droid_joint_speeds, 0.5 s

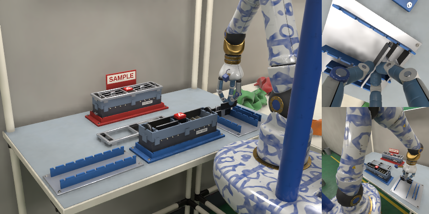R joints 8 18 -19 117 8 46 -31, 415 -163 86, 0 0 -100, 100 -1 0, 3, tips 0 -10 147, 7 5 147, -7 5 147. Torso joints 526. Base. Camera -449 839 563, 73 -57 -37, -61 -79 2

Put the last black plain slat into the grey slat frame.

[-0.18, -0.22, 0.02, -0.11, -0.16, 0.45, 0.31, 1.00, 0.000, 0.000, 0.000, 0.000, 0.000, 0.000, 0.000, 0.000, 0.000, 0.000, 0.000, 0.000, 0.000]
